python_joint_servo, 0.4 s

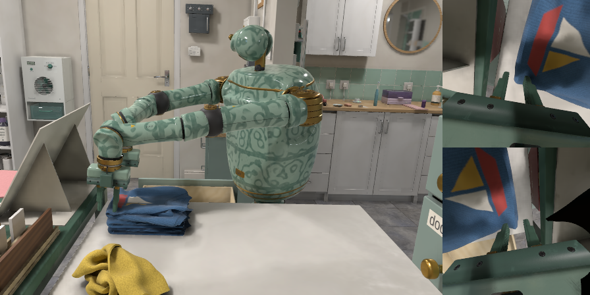R joints 93 4 -88 57 109 -104 22, 610 -30 890, 10 -5 -99, 90 -43 12, 30. L joints 93 -8 -83 9 110 -95 -71, 683 101 879, 8 -4 -100, -89 45 -9, 31. Torso joints 276. Base. Camera 944 1131 1346, -51 -82 -26, -85 52 3
right.servo_j([1.619, 0.062, -1.544, 0.992, 1.905, -1.810, 0.379])
right.gripper.move(0.030)
left.servo_j([1.621, -0.146, -1.441, 0.154, 1.925, -1.658, -1.245])
left.gripper.move(0.031)
torso.move(0.276)
base.move(0.000, 0.000, 0.000)

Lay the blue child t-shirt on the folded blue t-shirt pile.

right.servo_j([1.649, 0.073, -1.553, 1.043, 1.912, -1.834, 0.429])
right.gripper.move(0.034)
left.servo_j([1.591, 0.035, -1.315, 0.540, 1.815, -1.731, -1.027])
left.gripper.move(0.035)
